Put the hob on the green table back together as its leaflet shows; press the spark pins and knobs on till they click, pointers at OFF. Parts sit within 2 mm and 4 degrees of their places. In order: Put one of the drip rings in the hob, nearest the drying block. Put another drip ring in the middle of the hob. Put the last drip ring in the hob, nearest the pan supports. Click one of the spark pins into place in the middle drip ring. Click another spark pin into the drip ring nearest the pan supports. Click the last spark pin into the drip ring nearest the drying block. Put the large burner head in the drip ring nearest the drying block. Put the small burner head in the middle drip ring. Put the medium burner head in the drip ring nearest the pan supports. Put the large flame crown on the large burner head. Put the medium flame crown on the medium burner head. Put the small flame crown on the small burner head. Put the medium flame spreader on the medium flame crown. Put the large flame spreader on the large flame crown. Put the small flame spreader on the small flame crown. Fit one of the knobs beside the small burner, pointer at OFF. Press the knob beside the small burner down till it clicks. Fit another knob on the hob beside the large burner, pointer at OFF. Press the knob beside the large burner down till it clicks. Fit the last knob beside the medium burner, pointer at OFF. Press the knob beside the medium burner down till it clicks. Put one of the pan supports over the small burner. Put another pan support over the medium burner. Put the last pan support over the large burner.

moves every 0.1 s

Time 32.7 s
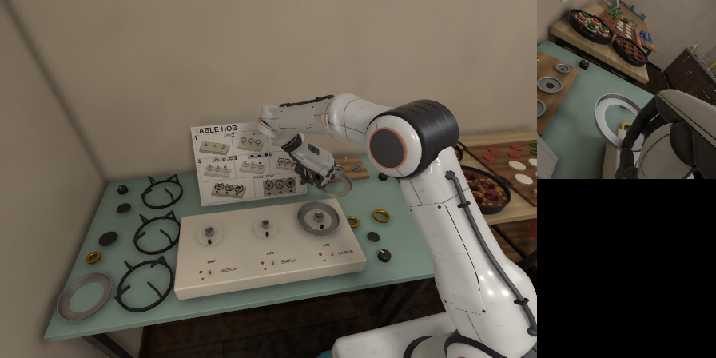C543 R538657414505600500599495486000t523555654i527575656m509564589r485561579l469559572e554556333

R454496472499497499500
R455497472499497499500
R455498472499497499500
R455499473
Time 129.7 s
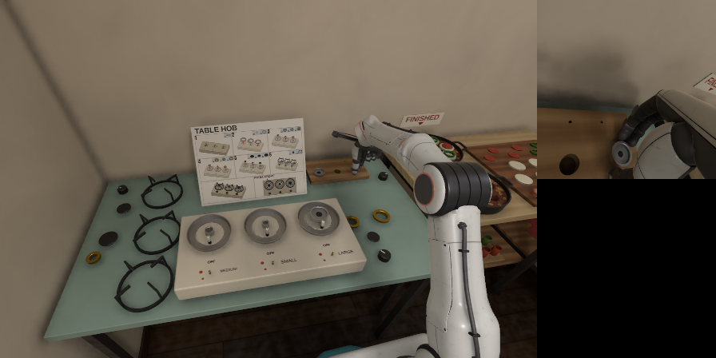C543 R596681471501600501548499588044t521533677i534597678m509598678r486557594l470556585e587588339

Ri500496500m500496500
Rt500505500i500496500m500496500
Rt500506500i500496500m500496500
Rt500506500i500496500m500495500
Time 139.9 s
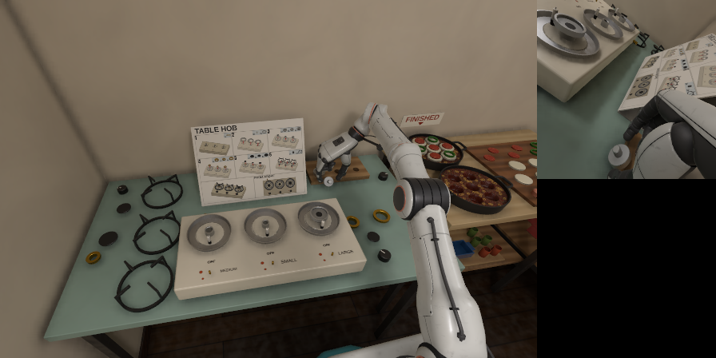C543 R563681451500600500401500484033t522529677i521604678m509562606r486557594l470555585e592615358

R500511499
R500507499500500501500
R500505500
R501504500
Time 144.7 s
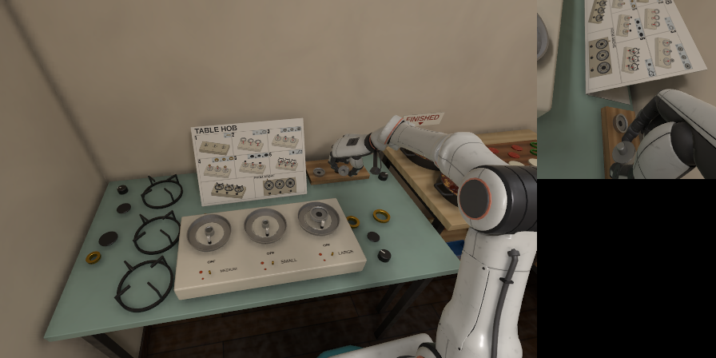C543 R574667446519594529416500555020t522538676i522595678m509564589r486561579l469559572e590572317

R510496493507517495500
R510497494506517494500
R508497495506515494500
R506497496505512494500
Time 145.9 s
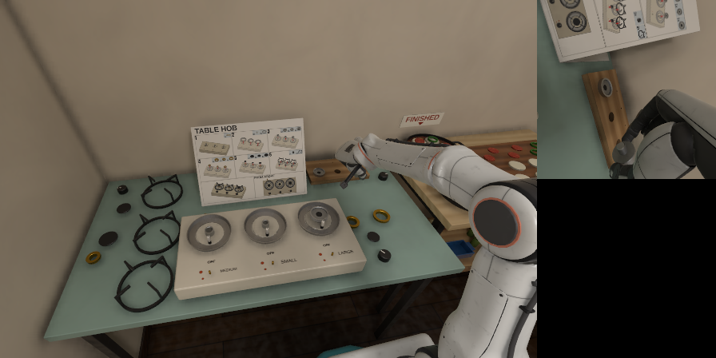C543 R585665441552582526455500589020t522538676i522595678m509564589r486561579l469559572e584567304

R507498498503512494500
R509499497502514493500
R510499496503516492500
R510499497503518491500
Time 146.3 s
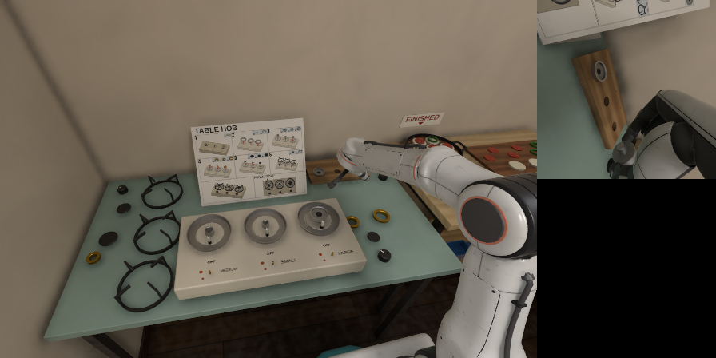C543 R589664440564575516475500597020t522538676i522595678m509564589r486561579l469559572e582568306

R511499497502518491500
R512500496501517491500
R512501496500517491500
R512503496500517491500
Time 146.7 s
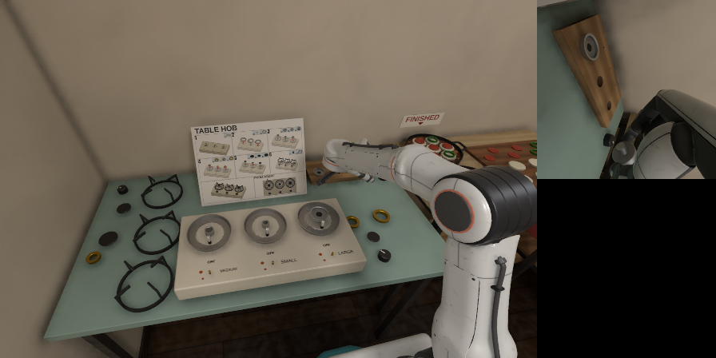C543 R595664438574567500500500600020t522538676i522595678m509564589r486561579l469559572e578571314

R513505496499518491500
R511508497498518491500
R508512498498517491500
R504516500497516491500
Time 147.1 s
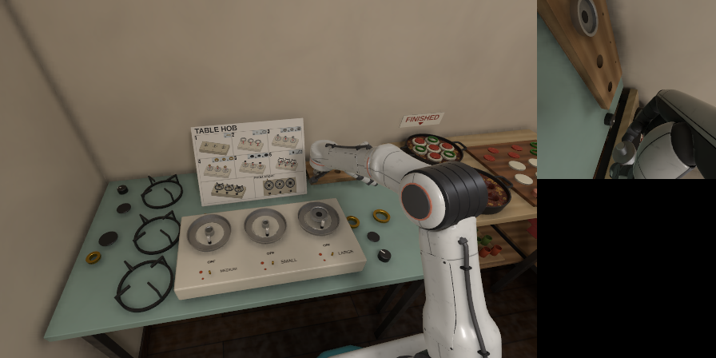C543 R599667436579557479525500597020t522538676i522595678m509564589r486561579l469559572e572579327

R502519501497515492500
R500526500498510495500
R500530499499504497500
R501526499
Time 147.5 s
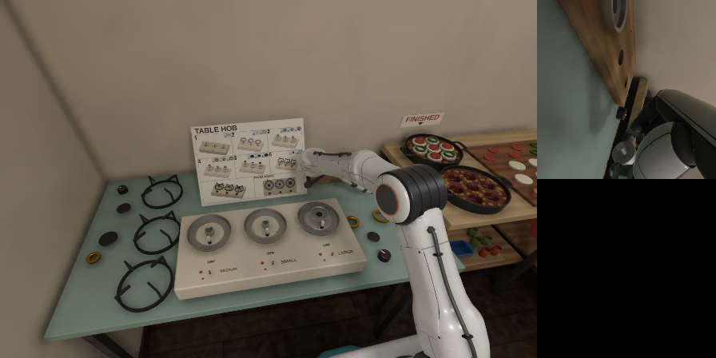C543 R599678436580551468537500593020t522538676i522595678m509564589r486561579l469559572e568590338

R501519499
R500509499
R500502499
hold
hold
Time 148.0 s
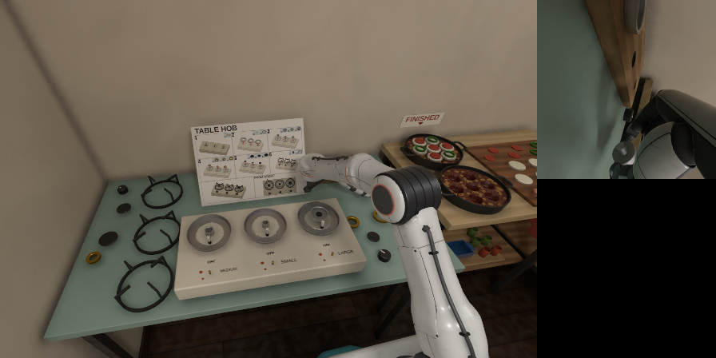C543 R599682436580551468537500593020t522538676i522595678m509564589r486561579l469559572e567592340

R501501499
R501503499
R500505499
R500505499
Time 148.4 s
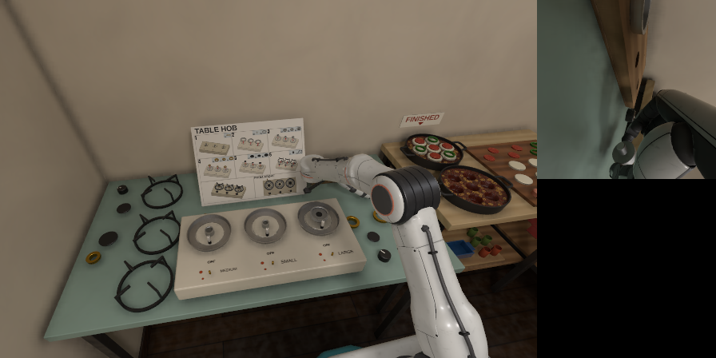C543 R599684436580551468537500593020t522538676i522595678m509564589r486561579l469559572e567593341

R500505499
R501504499
R501504500
R500503500
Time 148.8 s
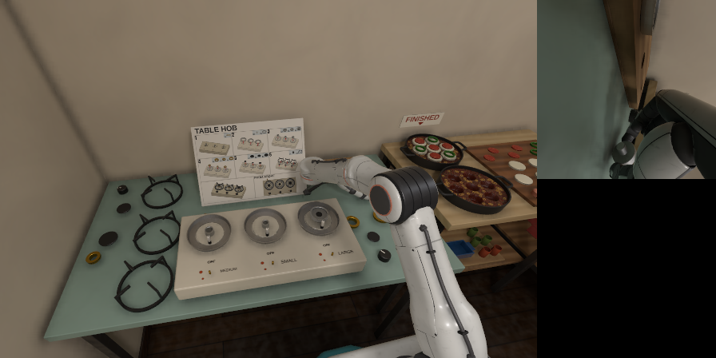C543 R599686436580551468537500593020t522538676i522595678m509564589r486561579l469559572e567594341

hold
hold
R501500499
hold
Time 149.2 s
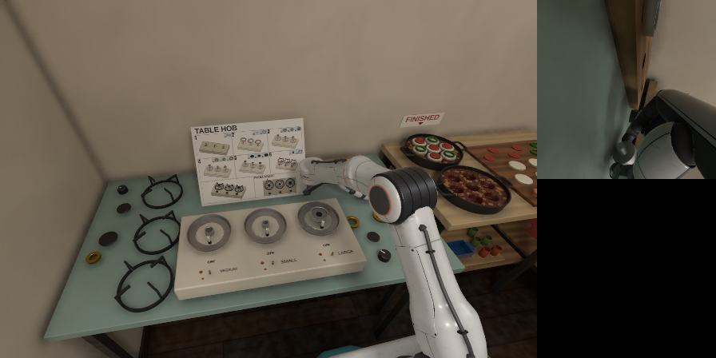C543 R599686436580551468537500593019t522538676i522595678m509564589r486561579l469559572e567594342

Rt501506499i501493499
Rt500499500i500501500
hold
Rt500498500i500501500
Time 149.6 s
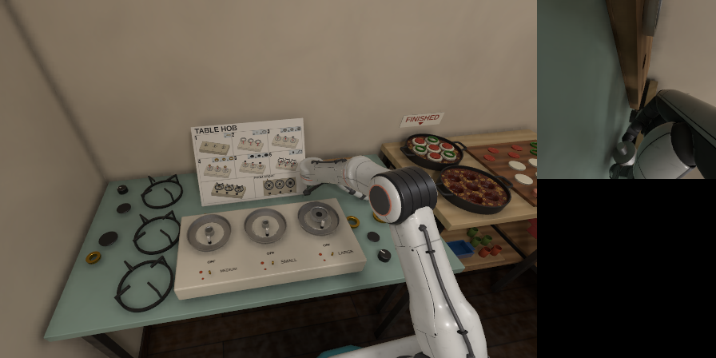C543 R599687436580551468537500593022t522537677i522597678m509564589r486561579l469559572e567594342

Rt500498500i500502500
Rt500497500i500503500
Rt500491500i500508500m500499506r500499502l500499502
Ri500508500m500499508r500497509l501497507
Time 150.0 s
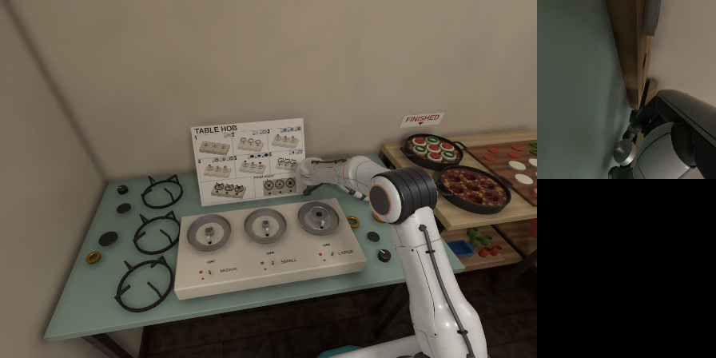C543 R599687436580551468537500593031t522530677i522603678m509563593r486560581l469558573e567594342

Ri500505500m499500508r500498506l501498505
Rm499500508r500496506l501498508
Rm500499507r500497505
Rm500499505l501500505
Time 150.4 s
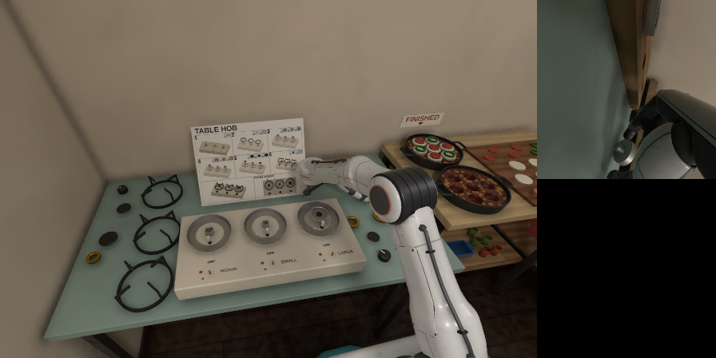C543 R599687436580551468537500593036t522527677i522606678m509562603r486556590l469555583e567594342

Rr500500503
Rm500500501r500501502
Rm500500501r500501502l500500501
Rr500501502
Rt500501500i500499500
R501494499t500503500i500496500r500501500
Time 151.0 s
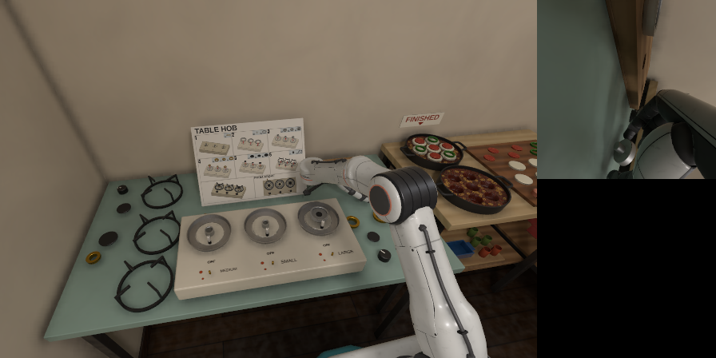C543 R599687436580551468537500593035t522527677i522606678m509562605r486557594l470556585e567594342

R501486499t500508499i500492499m500500497r500501497l501500497
R500477499500501501500t499500500i499500500m500501500r499500500l501500500
R500471499500501502500m500500501r500500501l500500501
R502473499502499506500i500503500m500500502
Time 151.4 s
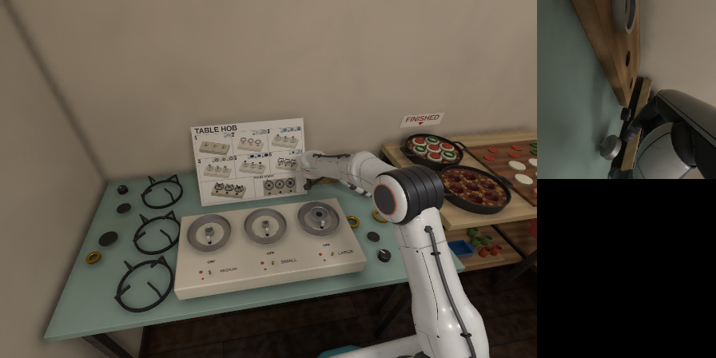C543 R599678436579552468537501593032t521529676i521604678m509562605r486557593l470556584e568590339

R504483498505498512500t500499500
R506491497506498516500
R507494497507499518500
R507495498507499519500
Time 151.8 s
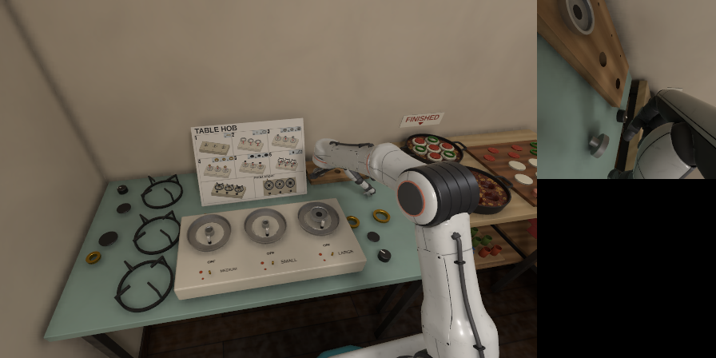C543 R600674436567570475535501594033t521528676i522604678m509562605r486557594l469556585e574581329

R507496498507498519500
R508497497507498519500
R508497497507498519500
R508498497506498519500
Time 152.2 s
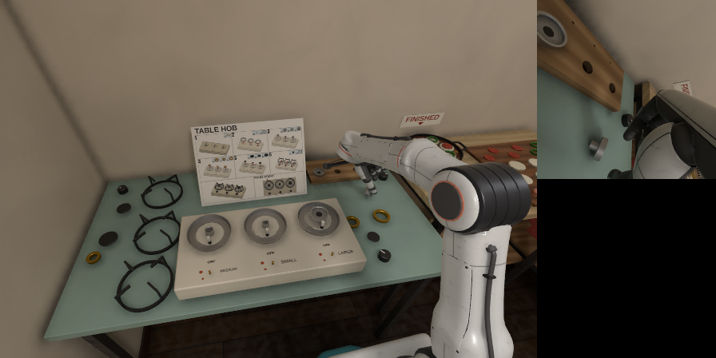C543 R602674436545588484532501595033t521528676i522604678m509562605r486557594l470556585e582573319

R507499497506498519500
R508499497506498519500
R508499497506498519500
R508499498506498519500
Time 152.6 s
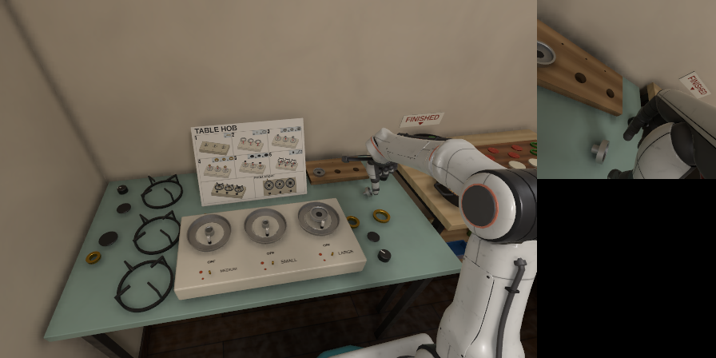C543 R603675436520598493529501596033t521528676i522604678m509562605r486557594l470556585e588569312

R507500498506498518500
R506500498505499516500
R506501497504499515500
R505502498504498514500
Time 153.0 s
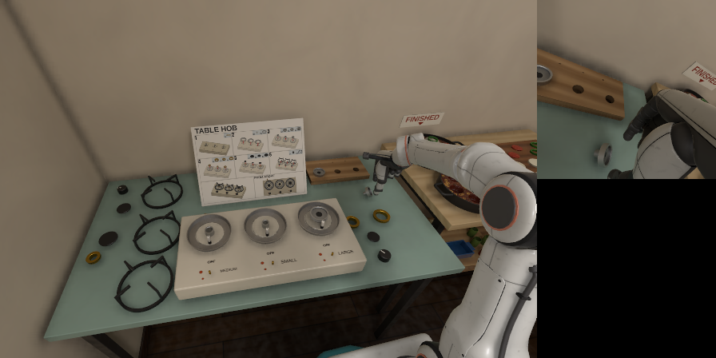C543 R605675435495600500526501596033t521528676i522604678m509562605r486557594l470556585e592568308

R505502498504498513500
R505502498503499513500
R505502498503499514500
R504504498503498516500
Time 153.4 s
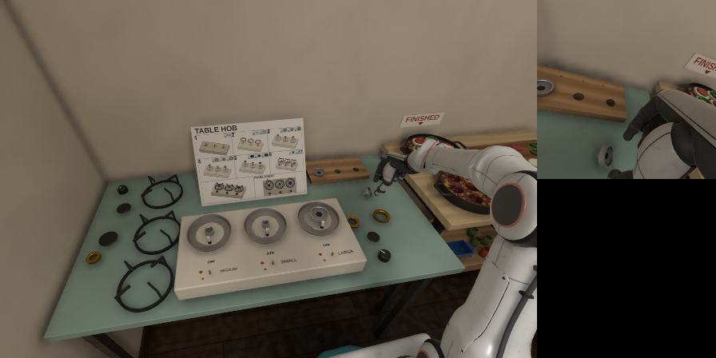C543 R606676435476597505524501597033t521528676i522604678m509562605r486557594l470556585e596569308

R504505498504498517500
R504504498504498517500
R503504498504499516500
R502504499503499514500
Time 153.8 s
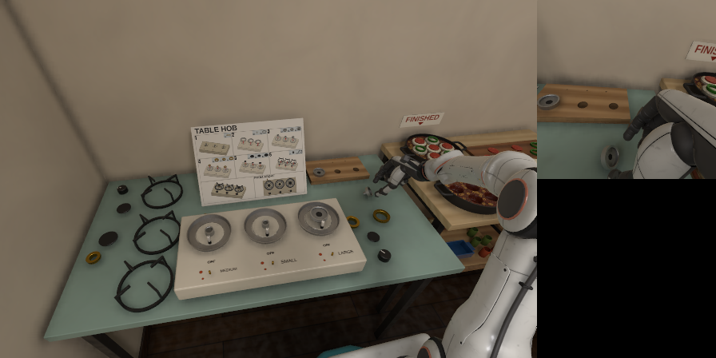C543 R607677435454588510521501598033t521528676i522604678m509562605r486557594l470556585e602571312

R501503499502499511500
R501501499502499507500
R500500499501500503500
hold
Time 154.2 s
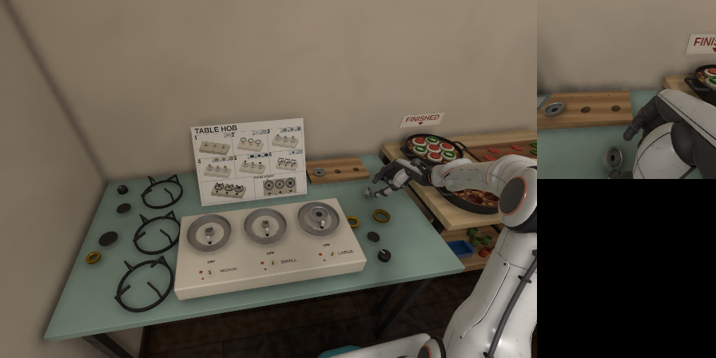C543 R607678435444582511520500598033t521528676i522604678m509562605r486557594l470556585e605573315

hold
R497505500
R493511501500501500500
R491513501
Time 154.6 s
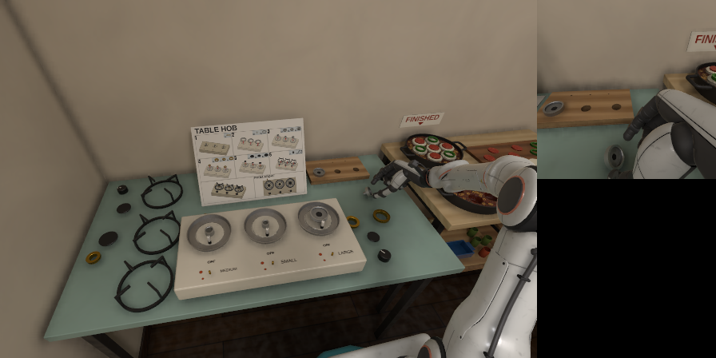C543 R605680436444582511521501598033t521528676i522604678m509562605r486557594l470556585e605573316

R492511501
R494508501
R495506500
R497503500
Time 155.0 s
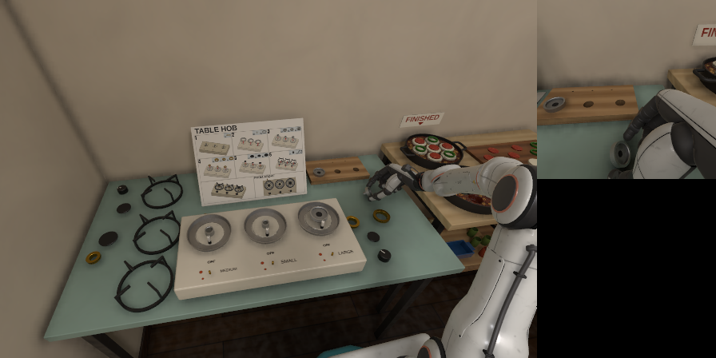C543 R602685436444582511521501598033t521528676i522604678m509562605r486557594l470556585e605574318

hold
R500499499
hold
Rt500503500i499498500
Rt500505500i499496500
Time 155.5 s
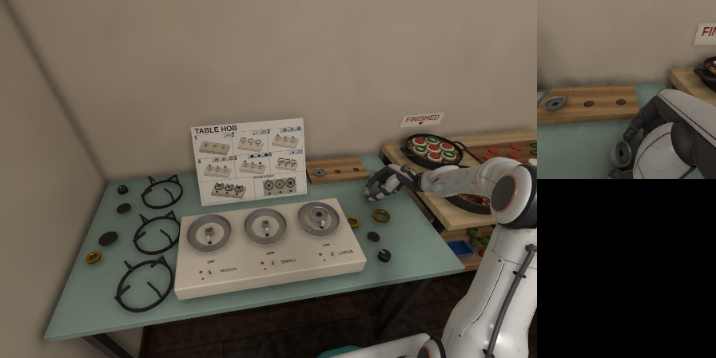C543 R602685437444582512521501598031t521530676i521603678m509562605r486557594l470556585e604574318

Ri500496500
Rt500504500i500495500
Rt500503500i500495500
Rt500503500i500495500
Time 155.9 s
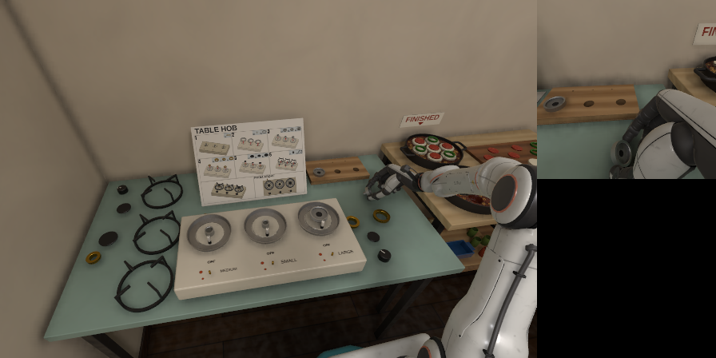C543 R602685437444582512521501598023t521535676i521598678m509562605r486557594l470556585e604574318

Rt500503500i500495500
Rt500504500i500495500
Rt500500499i500499500
Rt501505499i501494499m500500498r500500498l501500498
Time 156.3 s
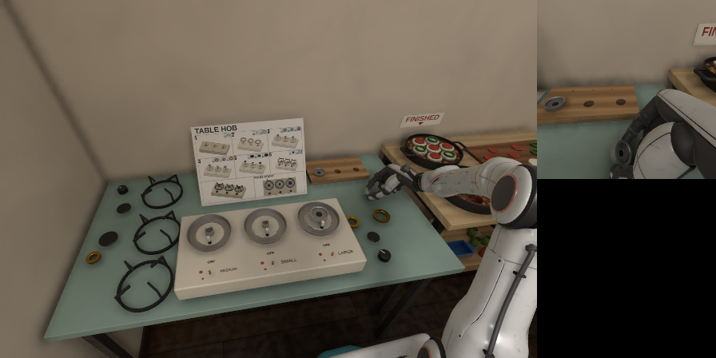C543 R602685437444582512521501598021t521536676i522596678m509562605r486557594l470556585e604574318

Rt501511498i502488497m500499495r500500496l501500496
Rt501514497i502485496r500500496
Rt501514497m500500495r500500496l501501496
Rt501515497m500500495r500500496l501501496
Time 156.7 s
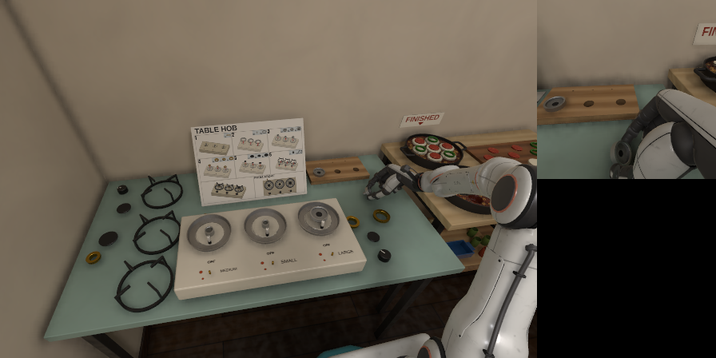C543 R602685437444582512521501598019t522537676i522594678m509561599r486557588l470557579e604574318

Rm500500496r499500496
Rm500500496r499501496l500501497
Ri501486496m500500496r500501496l500501497
Rm500500496r500501496l500501497
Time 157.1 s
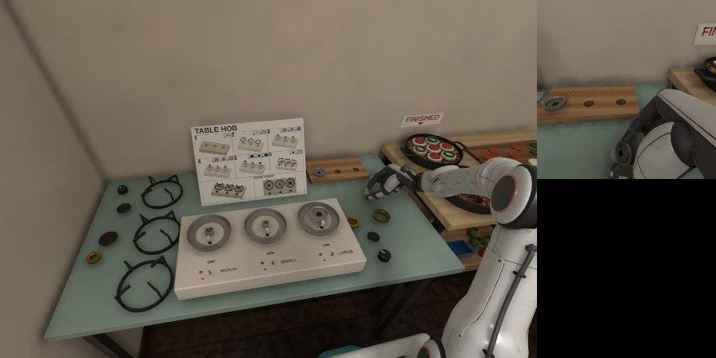C543 R602685437444582512521501598019t522537676i522594678m509561593r486558583l470558575e604574318

Rm500501497r500501497l500501497
hold
Rm500502498r499502498l500501498
R500498499
R500492499
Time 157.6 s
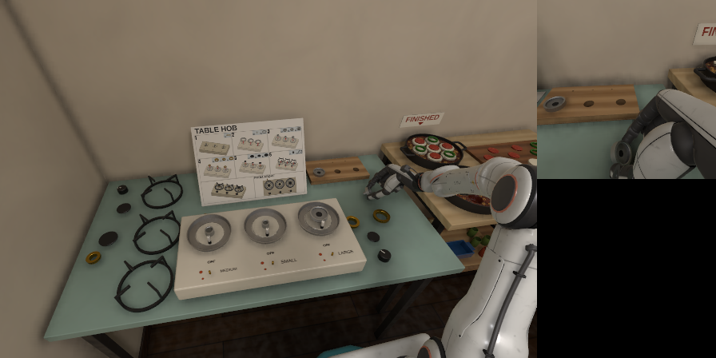C543 R602685437444582512521501598020t522537676i521594678m509563590r486560580l469559572e604574318

R500483499m500501499r500502499
R499473499500502498500
R497467497500503496500
R490459494499505495500
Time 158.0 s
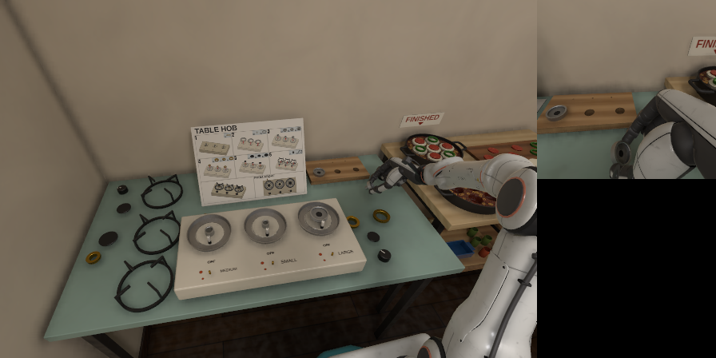C543 R602675436447584513524500597020t522537676i521594678m509564589r486561579l469559572e601571312

R482456490498507494500
R476462487497507493500
R473471485497507493500
R472479484497506493500
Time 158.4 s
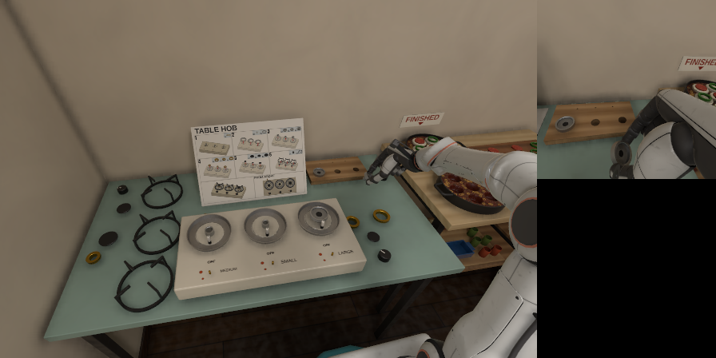C543 R593660431456589516535500594020t522537676i521594678m509564589r486561579l469559572e593565296

R471482484497506494500
R472487485497506494500
R472490485497505494500
R471491485497505494500
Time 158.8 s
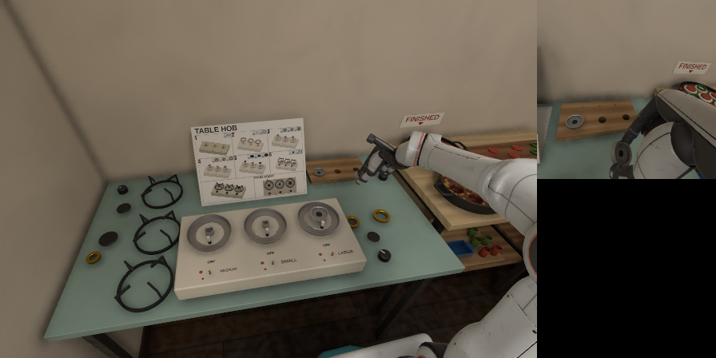C543 R582654425466593516543500590020t522537676i521594678m509564589r486561579l469559572e588563285

R471493485496506494500
R471494484496507494500
R467494482496507494500
R458494479494509492500
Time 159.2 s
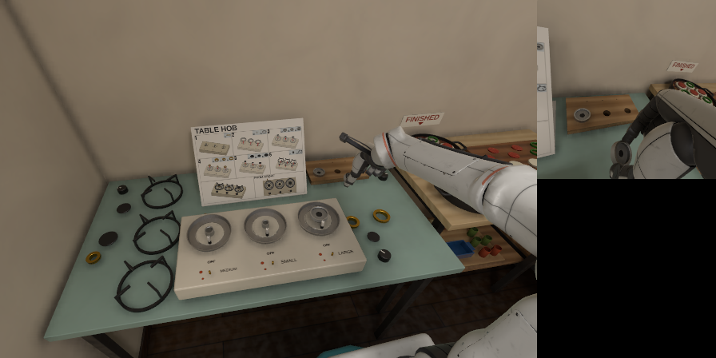C543 R569651418476596515552500585020t522537676i521594678m509564589r486561579l469559572e587562279

R452494476493511491500
R449495475492512491500
R449497474491511491500
R449499474490511492500
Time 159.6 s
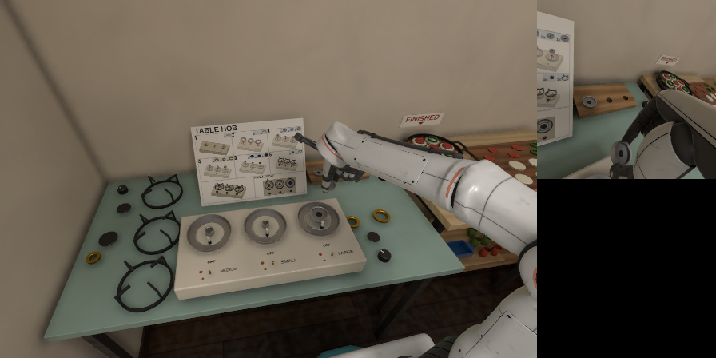C543 R549649407492599509567499574020t522537676i521594678m509564589r486561579l469559572e584563285

R450501474490511493500
R450502474490511493500
R450502474490510493500
R451503475489510494500
